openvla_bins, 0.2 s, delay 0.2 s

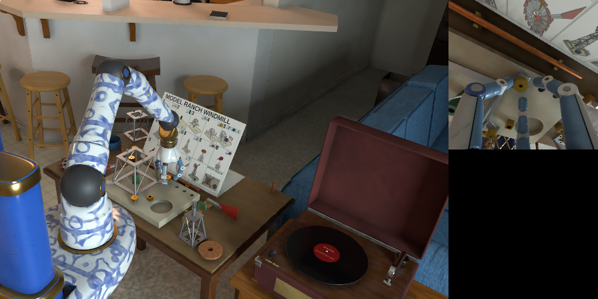R -216 109 1651, -8 86 51, 77 38 -52, 39, tips 0 -28 146, 24 14 147, -24 13 146. Base. Camera 1009, 8 -86 -51

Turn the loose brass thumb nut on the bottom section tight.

139 124 136 128 128 128 70 128 128 128 128 128 128 128 128 128 128 128 128
